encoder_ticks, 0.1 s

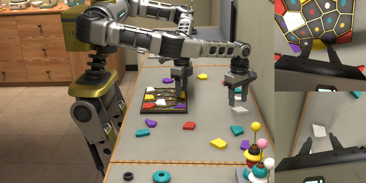R joints 78 5 -94 40 -94 77 82, 581 -77 45, 1 0 -100, -71 -71 0, 58. L joints 77 14 -99 102 -105 80 70, 353 -9 50, 0 0 -100, 35 94 -1, 52. Torso joints 445. Base. Camera 504 -1385 661, -22 89 -40, 97 22 -7
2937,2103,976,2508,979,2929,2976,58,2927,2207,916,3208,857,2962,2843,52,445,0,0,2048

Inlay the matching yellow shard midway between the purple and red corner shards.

2933,2098,975,2497,977,2924,2971,58,2926,2208,916,3207,857,2961,2843,43,445,0,0,2048
